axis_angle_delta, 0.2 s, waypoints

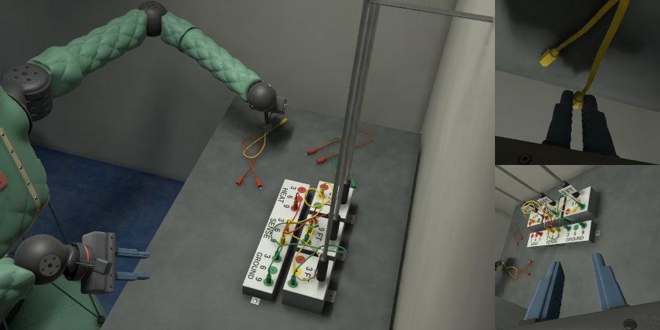R 630 -204 308, 60 57 -56, 31 -81 -50, 31. L 660 702 54, 0 70 -72, -100 -3 -3, 11. Base. Camera 1032 -835 1249, -21 71 -68, 95 30 1

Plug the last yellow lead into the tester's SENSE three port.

right position: 0.0 0.0 0.0
left position: -0.4 -2.1 3.4; rotation: -0.25 -0.90 0.37 4.7; gripper: 0.0
base: 0.0 0.0 0.0
